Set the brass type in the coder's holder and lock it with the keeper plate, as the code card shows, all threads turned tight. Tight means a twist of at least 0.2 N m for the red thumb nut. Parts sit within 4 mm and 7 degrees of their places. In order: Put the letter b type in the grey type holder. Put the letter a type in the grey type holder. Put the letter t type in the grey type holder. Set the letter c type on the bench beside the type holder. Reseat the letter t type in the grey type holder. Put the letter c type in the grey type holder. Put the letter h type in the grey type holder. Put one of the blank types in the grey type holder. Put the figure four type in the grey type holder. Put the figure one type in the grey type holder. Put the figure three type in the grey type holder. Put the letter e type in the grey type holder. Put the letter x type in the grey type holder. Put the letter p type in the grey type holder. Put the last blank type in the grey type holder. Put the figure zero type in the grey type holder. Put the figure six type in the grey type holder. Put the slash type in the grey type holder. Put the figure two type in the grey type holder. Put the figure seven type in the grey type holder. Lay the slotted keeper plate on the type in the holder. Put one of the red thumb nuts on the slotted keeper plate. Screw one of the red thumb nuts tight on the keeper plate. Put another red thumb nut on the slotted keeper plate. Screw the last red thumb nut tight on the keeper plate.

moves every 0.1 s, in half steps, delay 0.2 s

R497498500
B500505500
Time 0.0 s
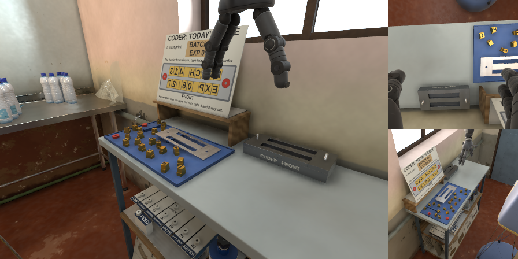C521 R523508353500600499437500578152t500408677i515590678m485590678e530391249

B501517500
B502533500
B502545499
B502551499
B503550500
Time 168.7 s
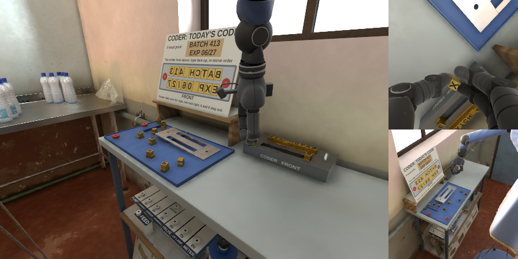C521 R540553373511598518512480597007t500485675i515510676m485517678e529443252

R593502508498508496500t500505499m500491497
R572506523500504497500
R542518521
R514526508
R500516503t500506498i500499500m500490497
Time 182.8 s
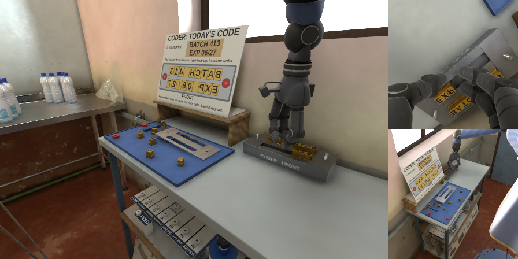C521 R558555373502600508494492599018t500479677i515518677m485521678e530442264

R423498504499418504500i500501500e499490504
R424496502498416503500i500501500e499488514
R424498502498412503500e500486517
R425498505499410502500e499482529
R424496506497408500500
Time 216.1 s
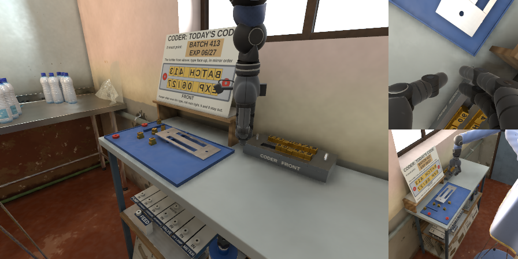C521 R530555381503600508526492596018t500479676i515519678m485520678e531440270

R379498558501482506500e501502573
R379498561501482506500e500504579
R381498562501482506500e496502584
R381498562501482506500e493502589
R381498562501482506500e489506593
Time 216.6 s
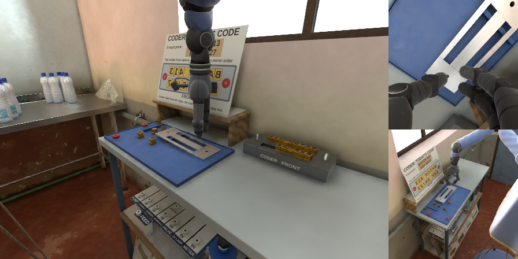C521 R502555394499600509513491599018t500479676i515519678m485520678e531439289

R381498562502482504500e485506595
R383500566502484504500e479510604
R389500571500486503500e475508606
R404504574500490503500e470508602
R423508575500494503500e470514592
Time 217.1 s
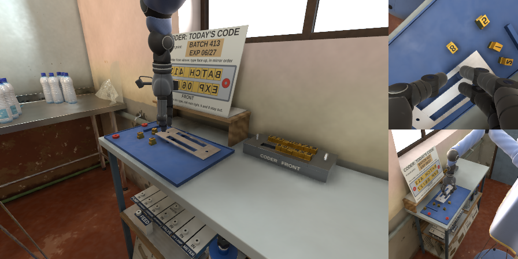C521 R467555412494599509496491599018t500479676i515519678m485520678e526438316

R460512575500496503500e477516570
R493516567
R507522545
R505524524
R501516508
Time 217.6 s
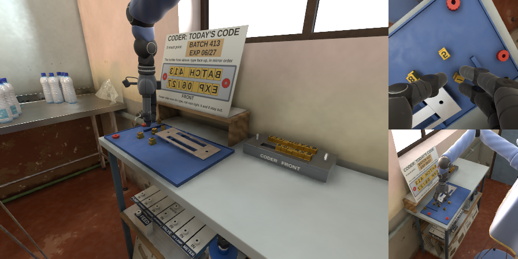C521 R452558431492599508490492599018t500479676i515519678m485520678e518440340

hold
hold
R498508499
R500520497501498498500
R501524498
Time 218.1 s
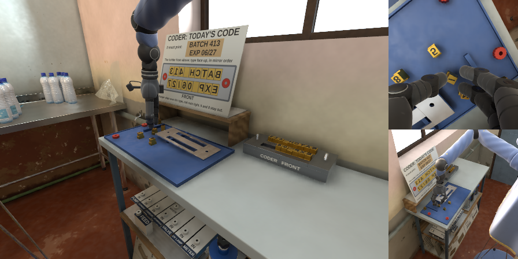C521 R453562434492599508490491599018t500479676i515519678m485520678e518443342

R500520500
R497514500
R496510499t500504500i500496500m500495500
Rt500505500i500495500
Ri500495500m500494500
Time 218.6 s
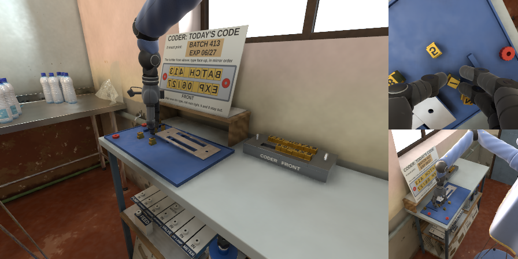C521 R454567434492599508489491599018t500479676i515519678m485520678e518447342

Rt500501499i500499499m500499499
Rt500503498i500498499m500496498
Rt500507497i500496498m500494497
R499494502t500508497m500493497
R497474500i500496498
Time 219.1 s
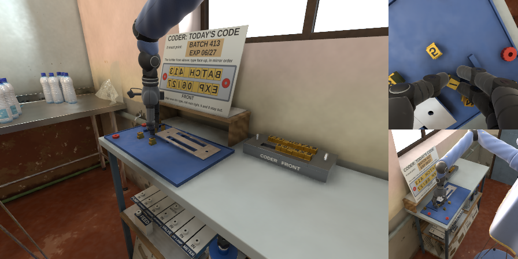C521 R453568434492599509489491599012t500482676i515515677m485517678e518448342

R496452495m500492497e502470487
R490440463e510462465
R492440430500500500500i500499500m500491497e520462438
R526454413501502498500e530470408
R569470415501506498500e536484385
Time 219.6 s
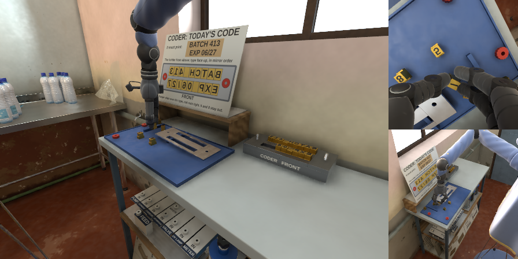C521 R453560431492599509489490599007t500484676i515510675m485517678e519442339

R596484422502510497500e535494377
R608492430504514495500e529502382
R609496436503516492500e523504386
R609496438503516492500e517506391
R610496441503518492500e512508395
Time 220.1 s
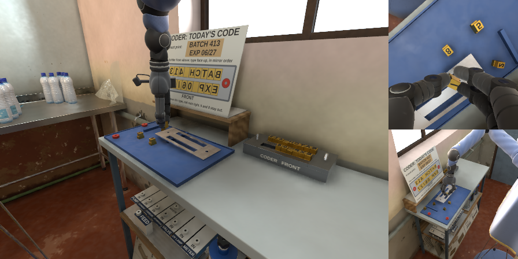C521 R472553410496599512496487599007t500484676i515510676m485517678e528437310

R613496444504518491500e507510401
R613498444503518490500e505510405
R613496444503518490500e501508410
R614496445503518490500e499512413
R615496447503516490500e496510420
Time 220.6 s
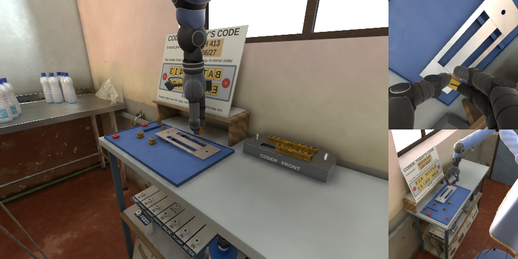C521 R502553394504599516511484598007t500484676i515510676m485517678e531439283

R617498454503516490500e495512432
R617498464501514491500e496512448
R611500480500510493500e498512472
R603500498501506496500e501508496
R584504517501502496500
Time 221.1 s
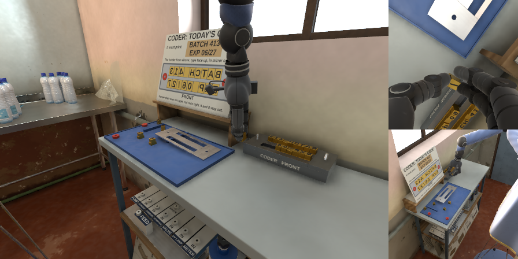C521 R534553382514598517523480595007t500484676i515510676m485517678e530441263

R564508524
R536520519
R513524509
R498516503
hold
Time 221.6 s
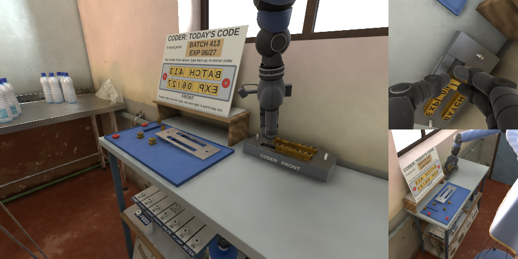C521 R555556384516597517525480595007t500484676i515510676m485517678e531444266

hold
hold
hold
hold
R502500497
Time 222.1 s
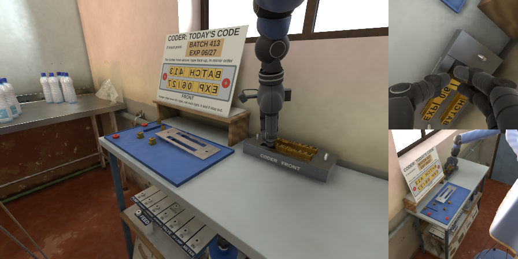C521 R555559384517597517525479594007t500484676i515510676m485517678e531445266

R506502492500500503500
R505504494
R500504497
hold
R496500499
R498500499495500504500
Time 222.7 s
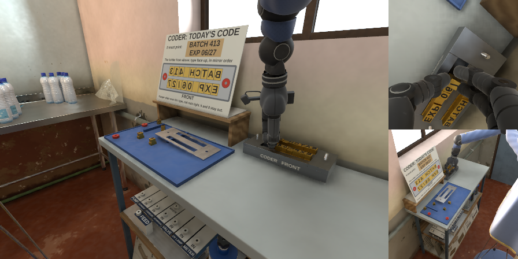C521 R556561383515597517525479594007t500484676i515510676m485517678e531446265

R500500500491500509500
R502502504489500512500
R502504504489502512500e503494547
R503502502489504509500
R503500502491504506500
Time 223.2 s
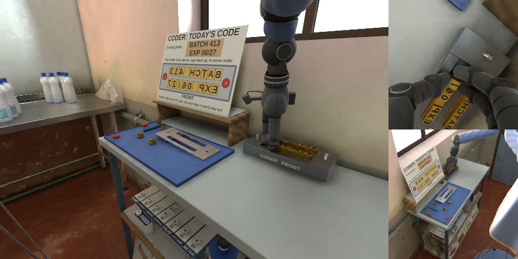C521 R556561383511598514526484595007t500484675i515510676m485517678e532446270

R500500500495502504500
hold
Rt500504499m500490496
hold
Rt500503499m500492497
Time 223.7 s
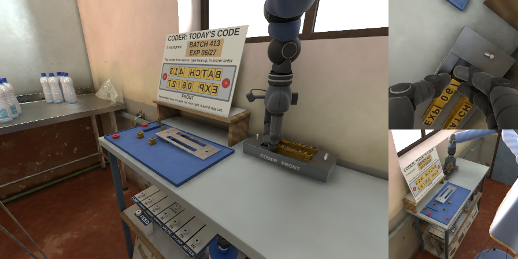C521 R557562384504600506529493595006t500485675i515510676m485517678e532444277

Rt500501499m500497499
R497500500t500499500i500501500m500501500
Rt500498500i500502500m500502500
Rt500497500i500503500m500502500
hold
R497494500
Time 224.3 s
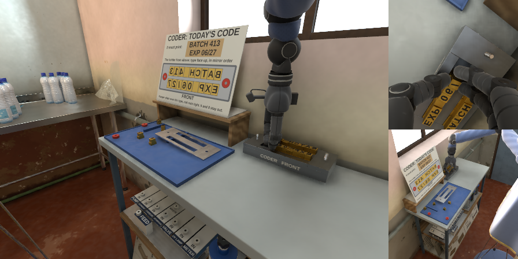C521 R557562384504600506529493595008t500484675i515510676m485519679e532444277

R494474498t500497501
R482456494
R444460479t500498501i500504501
R403478467t500498501i500506502e496496458
R379490476500498500500t500498501i500506502e496490472
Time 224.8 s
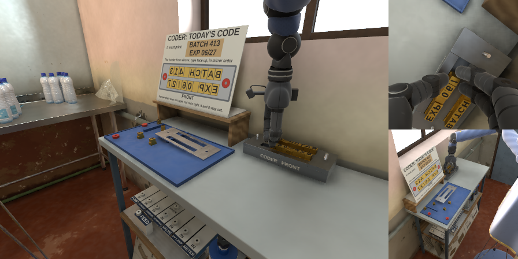C521 R556558383505600506529493595013t500481675i515513676m485520678e531442275

R368492501500494503500e494468505
R369496534499488504500t500499501e497466542
R376496561499482504500i500502501e501480567
R385498580499478504500e502496588
R391498589501476506500e499498596
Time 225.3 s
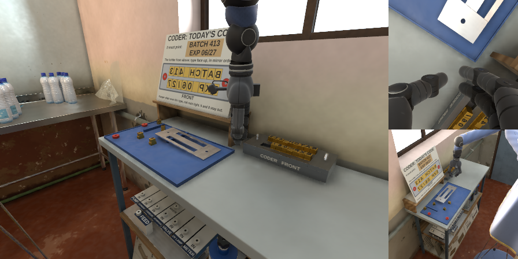C521 R527555381505600507525492597018t500479676i515518678m485520678e530436273

R396498595501474506500e495498605
R401498596501472506500e491500607
R401496599502470504500e486504611
R403496600502470504500e482504610
R404498598501470506500e476504611
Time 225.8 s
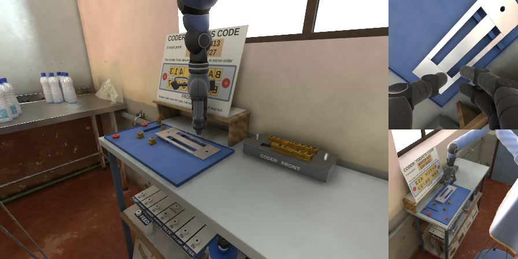C521 R499555404499600507503493600019t500479677i515520678m485520678e529434300

R404498598501472506500e472508610
R409498595502472504500e468504603
R415498587502474504500
R431508571500476503500
R447520556500478503500
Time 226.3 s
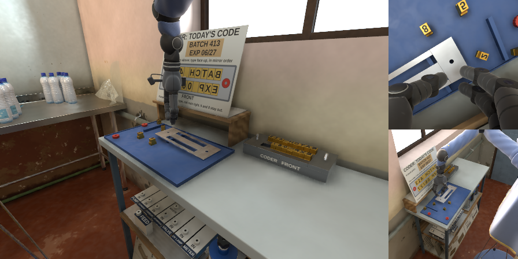C521 R476555428494600507479492597019t500479677i515520678m485520678e521433331

R468530531500484503500
R486532512502488501500e497522518
R496520502e502514504
R497504500502498501500e501504498
Re502504497
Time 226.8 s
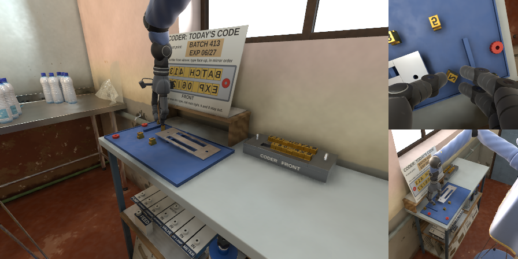C521 R462560442490599505461492592019t500479677i515520678m485520678e515438346

hold
R497500500
R497512500500502500500
R498520499
R498524499
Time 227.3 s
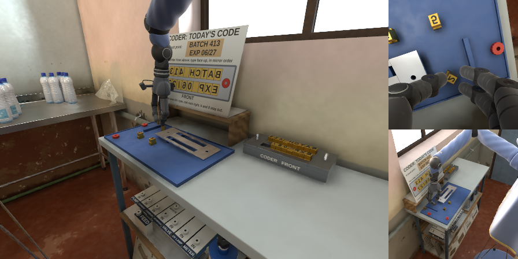C521 R461562442489599505459491591019t500479677i515520678m485520678e515438346

R497520500
R497514500
R497508500t500504500i500495500m500495500
Rt500505500i500494500m500494500
Rt500505500
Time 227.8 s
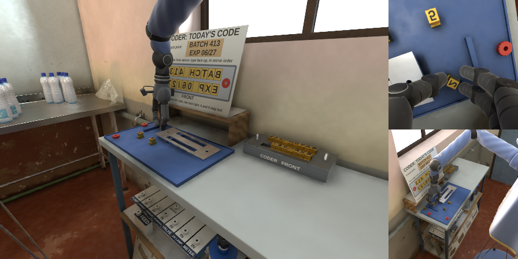C521 R461567442489599505460491591019t500479677i515520678m485520678e515442347

Rt500502499i500498499m500498499
Rt500505497i500497498m500495497
Rt500508496i500495497m500493496
R496494499m500493497
R496472499i500497499m500492498
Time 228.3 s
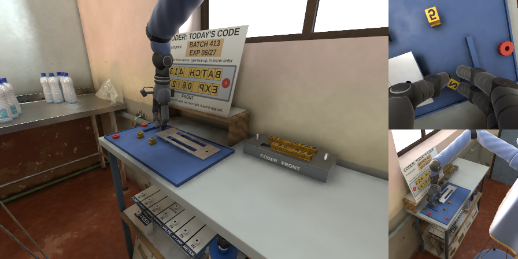C521 R461568442489599505460491591011t500482677i515514678m485517679e515442347

R501448496501502498500e501468486
R520430475502510497500t500506498m500492497e512456457
R544428450504518495500m500491497e526460423
R568450423505524496500e540476391
R583478407505526496500e544492374
